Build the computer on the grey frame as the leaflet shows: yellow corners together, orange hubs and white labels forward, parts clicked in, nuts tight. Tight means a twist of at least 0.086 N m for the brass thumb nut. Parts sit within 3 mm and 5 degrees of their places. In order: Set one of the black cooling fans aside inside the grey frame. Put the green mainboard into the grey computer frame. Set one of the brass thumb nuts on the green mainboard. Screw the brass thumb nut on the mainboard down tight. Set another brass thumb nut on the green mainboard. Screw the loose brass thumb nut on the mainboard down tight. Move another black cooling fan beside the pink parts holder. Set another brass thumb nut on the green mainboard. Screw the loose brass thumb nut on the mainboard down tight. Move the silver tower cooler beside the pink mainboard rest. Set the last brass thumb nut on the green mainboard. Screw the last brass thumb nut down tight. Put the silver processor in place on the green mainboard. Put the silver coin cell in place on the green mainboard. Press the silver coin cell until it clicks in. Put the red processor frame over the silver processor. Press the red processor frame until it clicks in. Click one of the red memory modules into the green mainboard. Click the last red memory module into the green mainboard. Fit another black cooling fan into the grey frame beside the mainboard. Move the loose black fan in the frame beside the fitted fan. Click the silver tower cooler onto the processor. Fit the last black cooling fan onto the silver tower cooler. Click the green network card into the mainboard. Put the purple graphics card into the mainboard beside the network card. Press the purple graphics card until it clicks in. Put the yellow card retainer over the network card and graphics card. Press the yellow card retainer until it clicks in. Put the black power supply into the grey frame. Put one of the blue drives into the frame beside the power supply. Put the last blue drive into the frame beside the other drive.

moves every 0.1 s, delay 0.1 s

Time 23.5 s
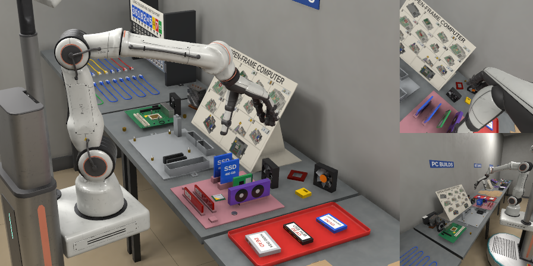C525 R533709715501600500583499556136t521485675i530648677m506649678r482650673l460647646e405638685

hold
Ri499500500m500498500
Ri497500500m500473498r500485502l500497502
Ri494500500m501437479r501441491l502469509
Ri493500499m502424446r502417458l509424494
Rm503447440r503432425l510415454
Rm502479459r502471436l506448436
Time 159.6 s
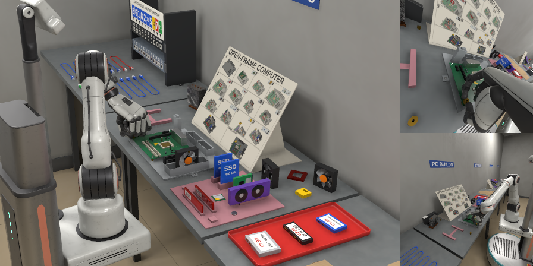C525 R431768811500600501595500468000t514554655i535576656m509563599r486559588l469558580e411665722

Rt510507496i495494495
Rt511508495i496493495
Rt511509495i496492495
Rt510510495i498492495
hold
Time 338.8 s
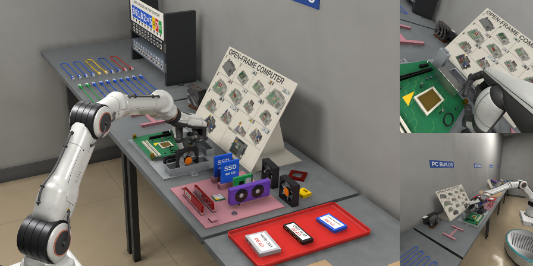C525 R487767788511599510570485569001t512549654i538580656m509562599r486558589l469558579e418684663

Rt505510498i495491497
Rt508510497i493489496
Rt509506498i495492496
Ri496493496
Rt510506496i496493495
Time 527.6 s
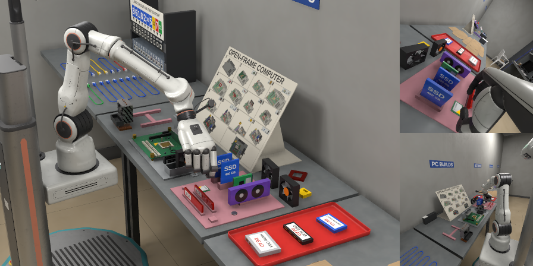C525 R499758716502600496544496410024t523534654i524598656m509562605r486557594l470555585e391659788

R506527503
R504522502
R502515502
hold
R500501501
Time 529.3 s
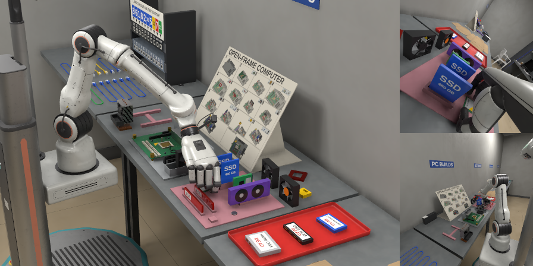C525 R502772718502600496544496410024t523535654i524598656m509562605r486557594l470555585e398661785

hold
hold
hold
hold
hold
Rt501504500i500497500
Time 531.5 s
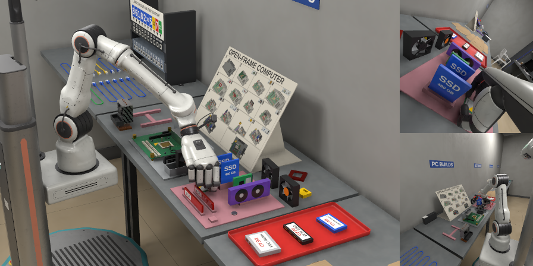C525 R502772718502600496544496410010t525543655i525587657m509561597r486557587l470557578e398661785

Rm500500496r500501496l500501497
Rm500500496r499501496l500501497
Rm500501497r499501497l500501497
R500498501
R500494501m500502498r500502498l500501499
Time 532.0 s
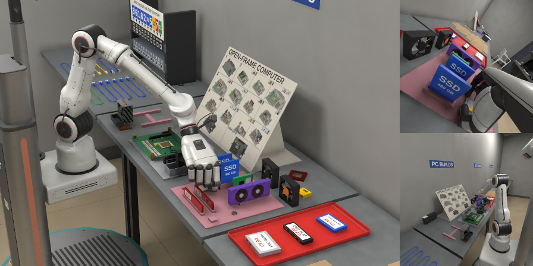C525 R502772718502600496544496410011t525543655i526587657m509562591r486559581l469559573e398661785

R500486500
R499478501
R496465508
R492457517
R486459530
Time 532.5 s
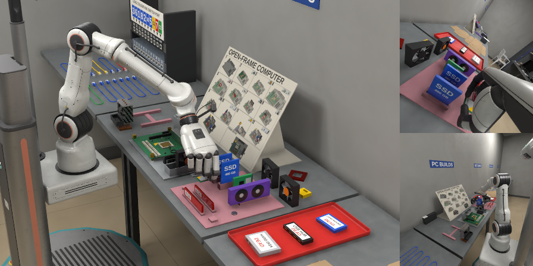C525 R501760720503600496544495410011t525542655i526587657m509564589r486560580l469559573e393660787

R481469541
R478478548
R477484552501499501500
R477490552
R476493553
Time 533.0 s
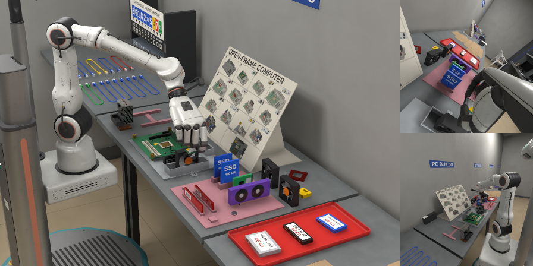C525 R490746743504600495545494411011t525542655i526587657m509564589r486560580l469559573e373657796

R475498553
R475503554502500501500
R476509553
R477513552
R478515550
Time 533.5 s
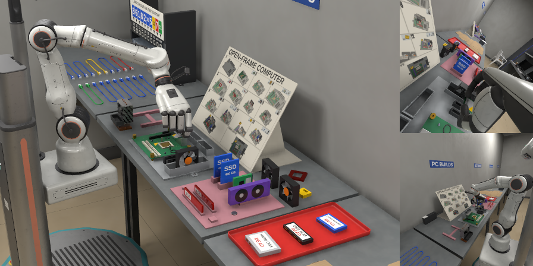C525 R477747772504600495545494411011t525542655i526587657m509564589r486560580l469559573e356659794

R478516549
R480515544
R484512535
R489512522
R495513510
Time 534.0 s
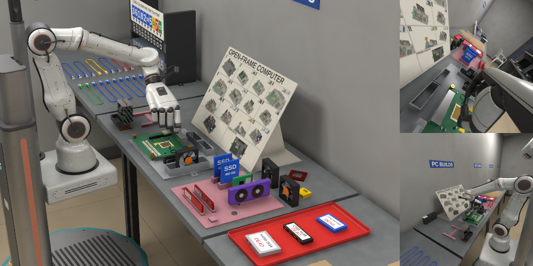C525 R467754795504600496545494411011t525542655i526587657m509564589r486560580l469559573e354660787

R499509503
hold
hold
hold
hold
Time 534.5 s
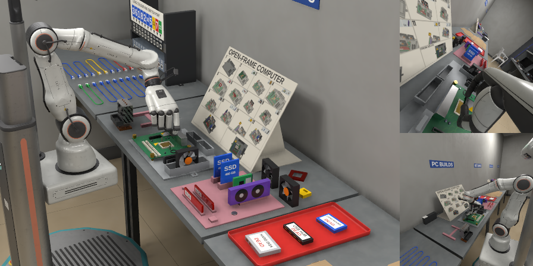C525 R466757797503600497545496411011t525542655i526587657m509564589r486560580l469559573e355659787

hold
R501500499
hold
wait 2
R500510500
R499520501t503519491i502482491r499501499
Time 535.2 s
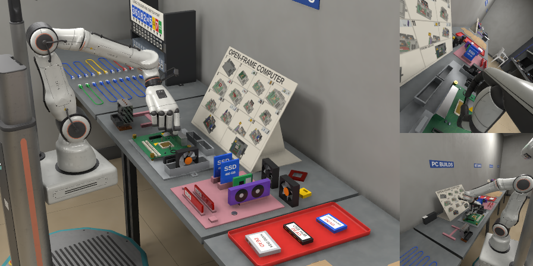C525 R466757796503600497545496411011t525542655i526587657m509564589r486560580l469559573e356659787

R499521501
R500516500
R500509499
hold
hold
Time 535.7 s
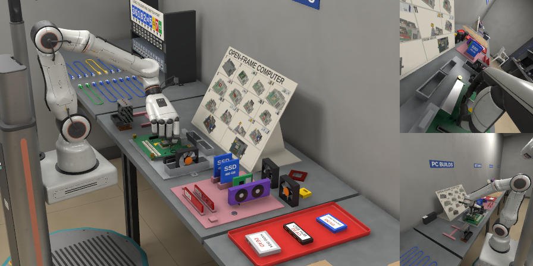C525 R466766797503600497545496411011t527542655i525587657m509564589r485561579l469559572e359659789

hold
hold
R500500500
R500501500
hold
R500501500
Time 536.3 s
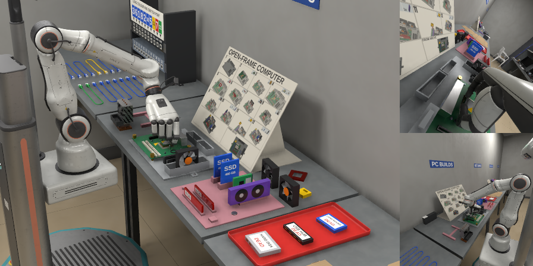C525 R466766797503600497545496411011t527542655i525587657m509564589r485561579l469559572e359659789

R500502500
hold
R500501500
R500501500
R500502500
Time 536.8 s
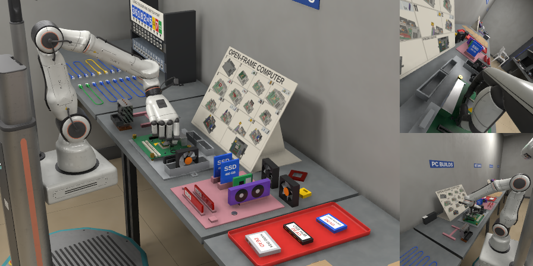C525 R466767797503600497545496411011t526542655i525587657m509564589r485561579l469559572e360658789

R500503499
R500500500t500519492
hold
hold
R500500499
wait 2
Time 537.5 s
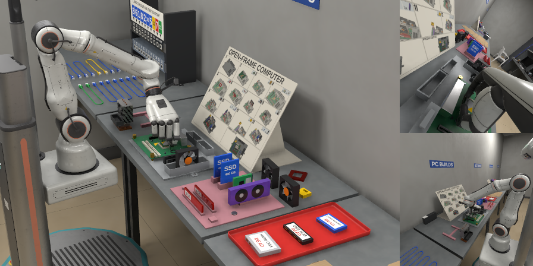C525 R466767797503600497545496411011t526542655i525587657m509564589r485561579l469559572e360658789

R500496500
R500492500
R500493500
hold
hold
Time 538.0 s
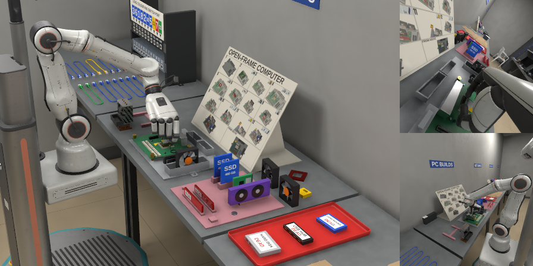C525 R466765797503600497545496411011t526542655i525587657m509564589r485561579l469559572e359659789

R500500500500499500500
R500500500499498500500
R500501499499497500500
R499502499500496500500
R499502500500496500500
R499501500500497500500
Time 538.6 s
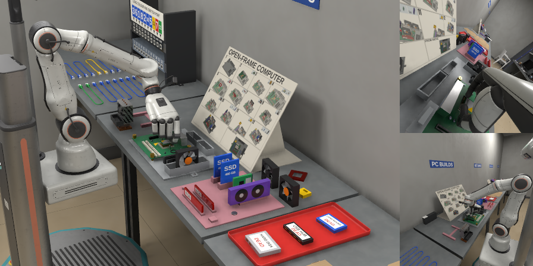C525 R466766797503600497549496413011t526542655i525587657m509564589r485561579l469559572e358659788

R500501500500498500500t499519491
R500501500500498500500
R500501500
R500502499
hold
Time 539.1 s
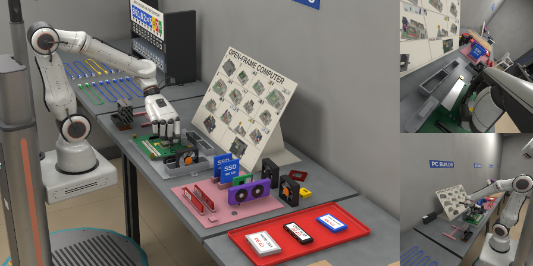C525 R466766797503600497553496415011t525542655i525587658m509564589r485561579l469559572e356659788

R500499500
R499499500
hold
hold
hold
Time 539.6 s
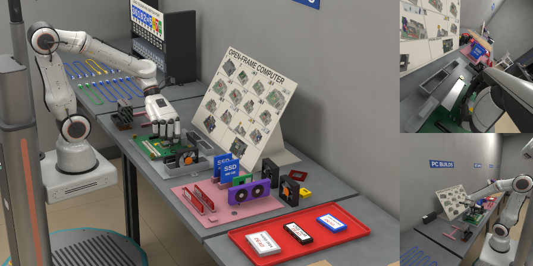C525 R466766797503600497552496415011t524543655i525587658m509564589r485561579l469559572e357659788

hold
R499498499500499500500
R499495499
R500496500
hold
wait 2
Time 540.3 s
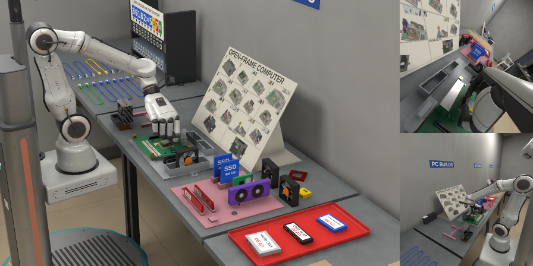C525 R466765797503600497553496415011t523543655i525587658m509564589r485561579l469559572e356659787

hold
R500501500
R501501500500499500500
R501502500
R500502500
R500502500501500500500
R500501500
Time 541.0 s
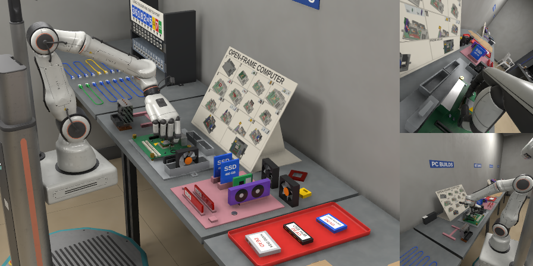C525 R466766797503600497554496416011t523543655i525587658m509564589r485561579l469559572e356659788

R500502500
hold
R500500500
hold
hold
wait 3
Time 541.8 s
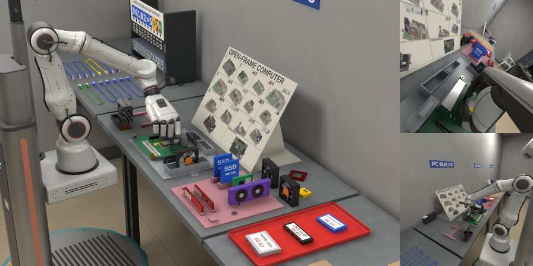C525 R466766797503600498554497416011t524543655i525587658m509564589r485561579l469559572e356659788

R499497500
R499494500
R500495500
hold
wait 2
R500500499
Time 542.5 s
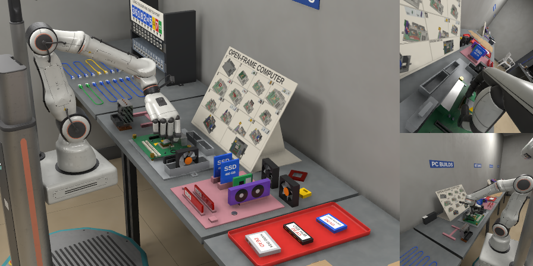C525 R466765797503600498554496416011t523543655i525587658m509564589r485561579l469559572e355660787

R500501499
R500502499
R500502499499501500500t503519492i504481490
R500501499
R500501499500501500500
R500502499
